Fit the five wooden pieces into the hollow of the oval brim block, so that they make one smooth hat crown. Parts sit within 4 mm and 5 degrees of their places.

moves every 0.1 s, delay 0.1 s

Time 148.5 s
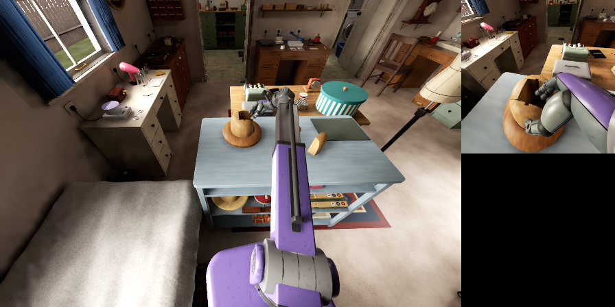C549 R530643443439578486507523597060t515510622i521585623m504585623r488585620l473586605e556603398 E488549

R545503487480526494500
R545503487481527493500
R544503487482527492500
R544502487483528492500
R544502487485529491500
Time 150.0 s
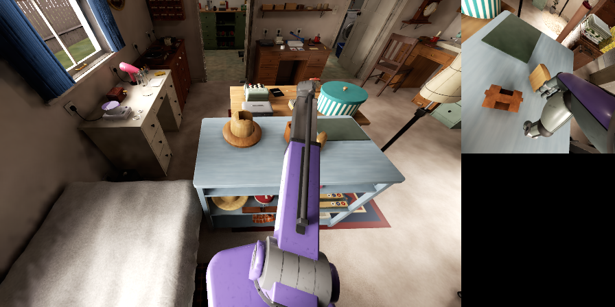C549 R597646423481597517594523474063t515509622i521586623m504586623r488587620l473587605e571596395 E488549

R535503489502529482500
R535503489503528482500
R534503489505527481500
R533504490505526481500
R530503492505524482500
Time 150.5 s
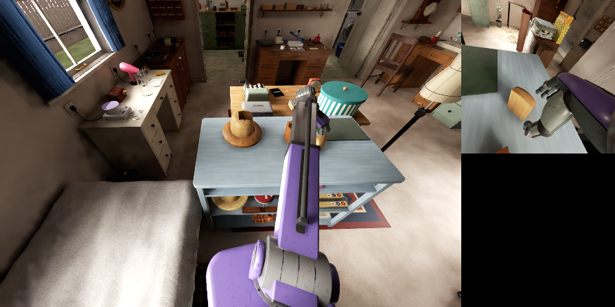C549 R617647417522595524574500432063t515509622i521586623m504586623r488587620l473587605e574604398 E488549

R522503494504517487500
R510502497502508493500
hold
R498500501
hold
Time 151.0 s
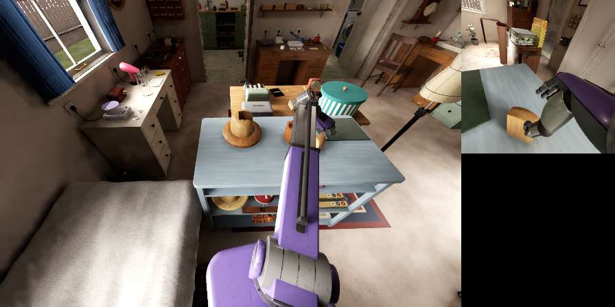C549 R623647415537590522562494422063t515509622i521586623m504586623r488587620l473587605e576607400 E488549

R499502502
R502513502
R504524503
R505530503
R505530504
R505529504
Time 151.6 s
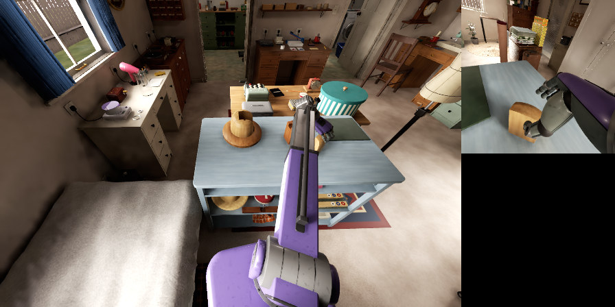C549 R626658416537590522562494422063t515509622i521586623m504586623r488587620l473587605e578617401 E488549

R504528504
R504529504499501500500
R504526503
R502516502
R500506501
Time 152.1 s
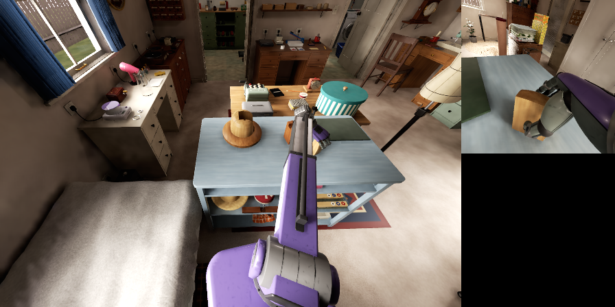C549 R628671418537591521561493421063t515509622i521586623m504586623r488587620l473587605e581628403 E488549

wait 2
Rt500503500i500497500m500497500r500497500l500497501
Rt500505500i500495500m500495500r500495500l500496501
Rl500496501
Ri500496500m500495500r500495500l500496501
Rt500502500i500495500m500495500r500495500l500499500
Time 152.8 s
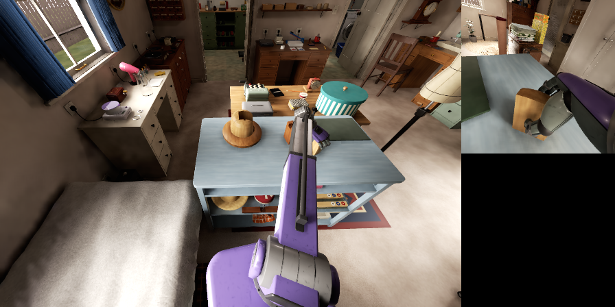C549 R628671418537591521561494421053t515513622i521581623m504581623r488582620l473583606e581628404 E488549

Rt500502500i500495500m500495500r500495500l500499500
Rt500503500i500495500m501500500r500495500l500499500
Rt500503500i500499500r500495500l499501500
Rt500507499i500496500m500497500r500496500l499498501
Rt501516497i500491499m500494499l500495501
Rt502524494i499486498m500492498r500496499l500493501
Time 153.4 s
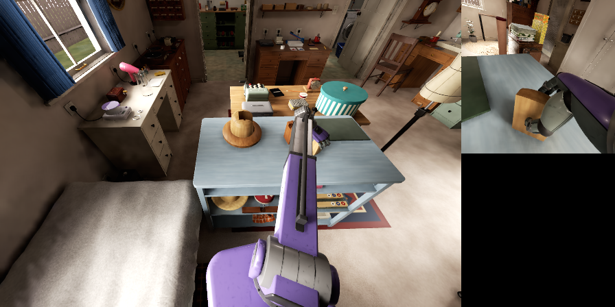C549 R628671418537591521562494421047t515515622i521577623m504578623r488576620l472581607e581628404 E488549

Rr500496499
R499495501t501525493i499486498m500492498r500496499l500495501
R499485501m500492499
R499477500
R498474500
